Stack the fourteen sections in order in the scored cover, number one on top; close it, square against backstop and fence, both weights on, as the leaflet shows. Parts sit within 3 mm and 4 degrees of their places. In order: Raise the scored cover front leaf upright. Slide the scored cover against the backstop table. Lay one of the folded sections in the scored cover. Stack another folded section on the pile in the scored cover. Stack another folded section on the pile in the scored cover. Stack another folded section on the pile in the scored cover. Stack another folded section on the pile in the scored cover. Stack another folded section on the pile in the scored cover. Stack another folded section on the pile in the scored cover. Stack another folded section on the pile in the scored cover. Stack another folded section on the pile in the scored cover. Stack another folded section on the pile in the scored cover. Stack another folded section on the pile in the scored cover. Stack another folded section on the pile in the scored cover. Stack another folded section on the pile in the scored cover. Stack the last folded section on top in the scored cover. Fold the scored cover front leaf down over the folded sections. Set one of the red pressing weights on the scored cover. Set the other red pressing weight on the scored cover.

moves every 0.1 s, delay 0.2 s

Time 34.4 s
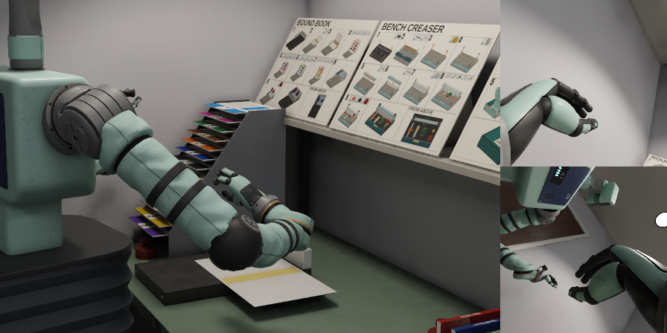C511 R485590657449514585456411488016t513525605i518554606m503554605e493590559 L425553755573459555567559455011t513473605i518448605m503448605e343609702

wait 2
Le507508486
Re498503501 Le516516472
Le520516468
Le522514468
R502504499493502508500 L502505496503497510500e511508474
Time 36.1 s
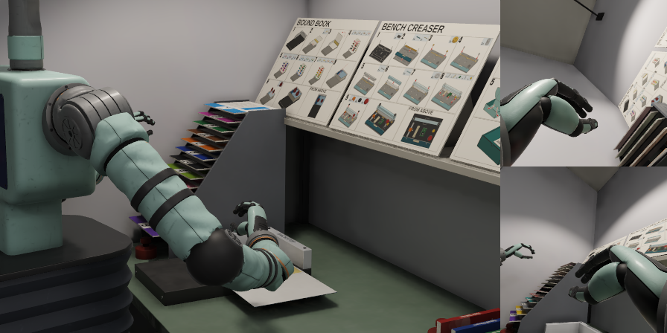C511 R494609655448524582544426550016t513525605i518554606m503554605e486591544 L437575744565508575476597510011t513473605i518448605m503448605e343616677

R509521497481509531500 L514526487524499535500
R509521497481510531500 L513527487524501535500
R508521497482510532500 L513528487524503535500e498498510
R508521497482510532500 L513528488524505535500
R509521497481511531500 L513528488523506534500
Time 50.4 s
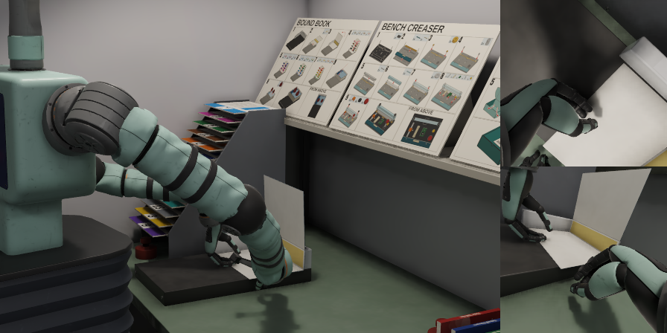C511 R506658695467581549549471582005t513530605i518548605m503548605e496586598 L489651729573559535553419526011t513473605i518448605m504449605e400594715

hold
R498500505 L500500501
R497502512
R497502515 L500501502m500493502
R497501514
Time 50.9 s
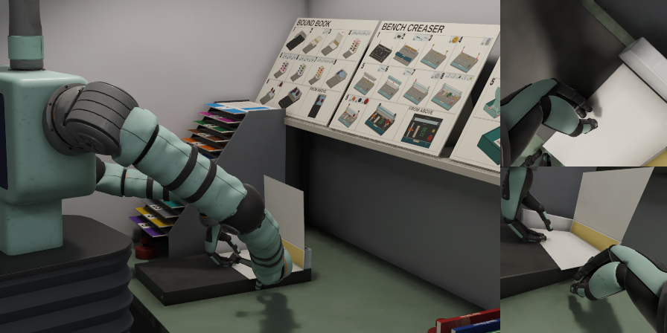C511 R506658697467581549549471582005t513530605i518548605m503548605e495586600 L489651729573559535553419526012t513473605i518448605m503448605e400594715

R499500509 L500501502
R501499505i500502501 L500501502
Lm500494502
Ri501505502
Ri501506502
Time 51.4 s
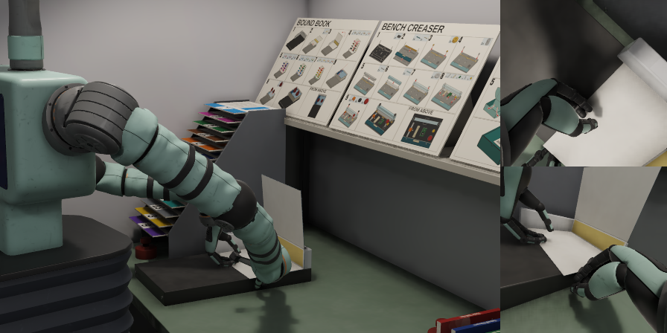C511 R506659702467581549549471582003t513530605i517544604m503548605e491586608 L489651730573559535553419526012t513473605i518448605m503448605e401594715

Ri501507502
L497499501
Ri501508502 L485486500502500499500m500495502
R498499502i501509502 L471471498503500499500
L464464500504500498500m500503499e464505515
Ri500510502 L464463505505500498500m500505498e466502515
Ri500510502 L465462508506500498500e468497516
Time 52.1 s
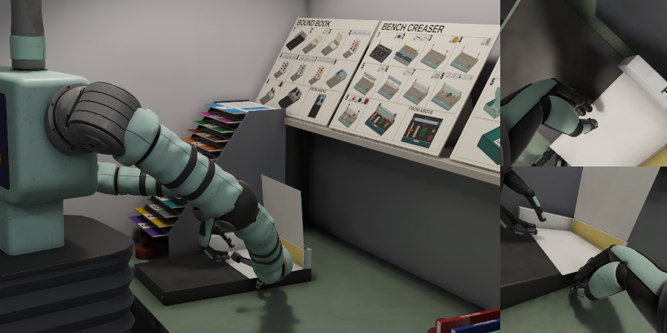C511 R506660702467581549549471582004t513530605i518545604m503548605e491586608 L481643730573557537552418524014t513473605i518448605m503443607e389596721

R497498502499500500500i501510502 L466463509507500498500e469494515
L467463510507501498500e470491515
Ri501510502 L467463511507501498500e471489515
Ri501511503 L468465514506500498500e472487515
L470468519e474484515
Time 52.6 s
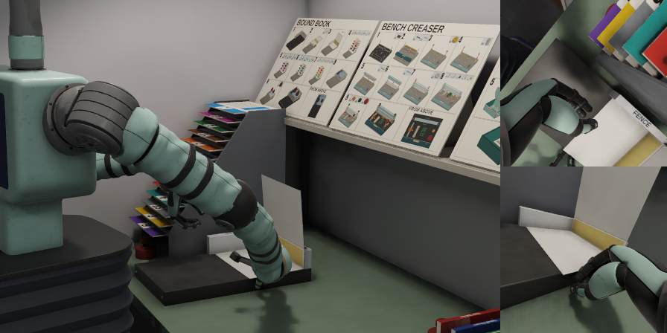C511 R506659702467581548549471582004t513530605i517546604m503548605e491586608 L465625733576550542549414514012t513473605i518448605m503448605e374594727

Ri501511503 L475472526e476481514
L479475533498500500500e479479513
Ri501511502 L483480539496500501500e482479512
L486484544494499502500e488481511
Ri502511502 L488484546493499501500e493482510
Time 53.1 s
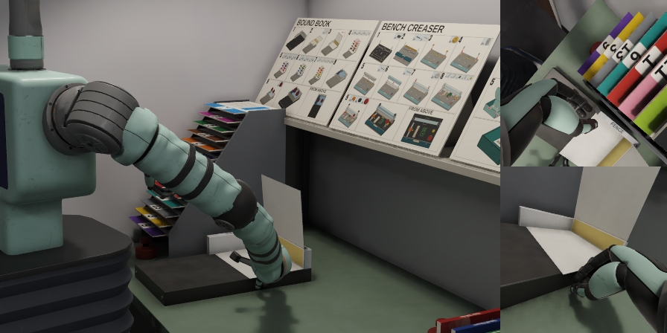C511 R506659702467581548549471582005t513530605i517547605m503548605e491586608 L449608748577548543548413512012t513473605i518448605m503448605e358582737

Ri502512503 L490486545493500501500e497484508
L492489540494500501500e503488506
L495492535496499501500
R497498503i502512502 L498497529498499501500
L501499523499500500500
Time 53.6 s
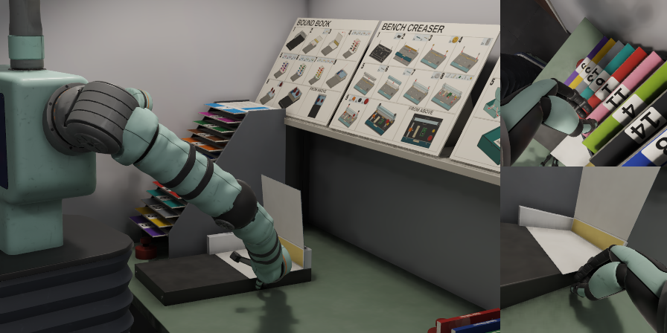C511 R506659702467581548549471582005t513530605i518547605m503548605e491586608 L444601770575554537550416522012t513473605i518448605m503448605e357575740

Ri501513502 L501499513
hold
Ri501514503
hold
R497498503500500500500i502514503
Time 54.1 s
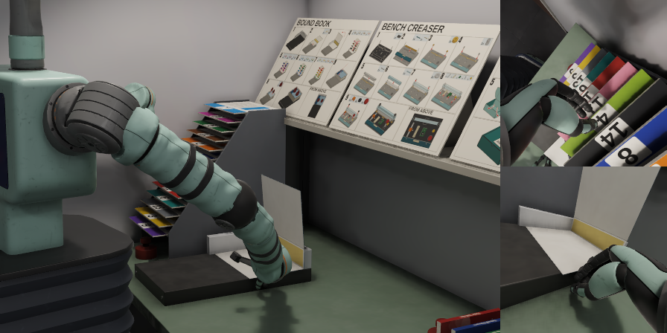C511 R506660702467581548549471582004t513530605i518547605m503548605e491586608 L445601780575556536550417524012t513473605i518448605m503448605e360573741

Ri502514503
L499499501
L499499502
hold
hold
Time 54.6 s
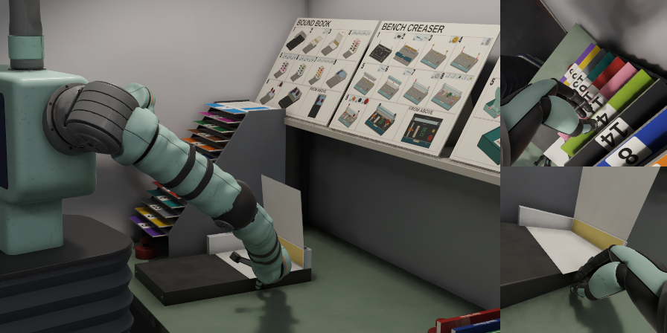C511 R506660701468581548549471582005t513530605i518548605m503548605e491586608 L445601780575556536550417524012t513473605i518448605m503448605e360573741

hold
L513500507
L525500513
Ri501514502 L522500511500500501500
L512499507t500497500i500503500m500503500
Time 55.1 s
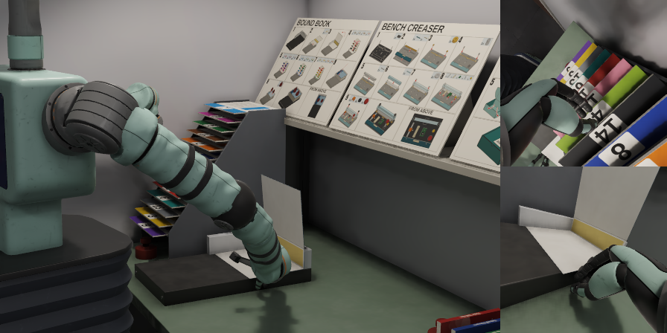C511 R506660701468581548549471582005t513530605i518548606m503548605e491586608 L450601783575556536550417525012t513473605i518448605m503448605e367573742

L504499503501499499500t500495500i500505500m500505500
L500499501501499497500t500495500i500506500m500505500
L499499501502500496500t500495500i500506500m500506500
L499499501503500495500t500498500i500502500m500506500
L499499500503500494500t501493498i499505498m500502499
